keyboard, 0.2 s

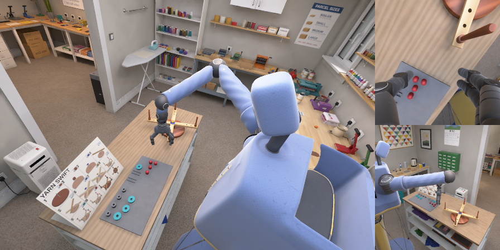R -65 941 874, 4 100 2, 99 -4 17, 103, tips 0 -67 177, 15 57 178, -15 59 178. Base. Camera 1093, 8 65 76, 99 -13 0

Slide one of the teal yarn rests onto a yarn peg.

> a13 f8 s36 q1 x19 thumb 0 6 0 index 0 -8 -2 middle 0 -8 0
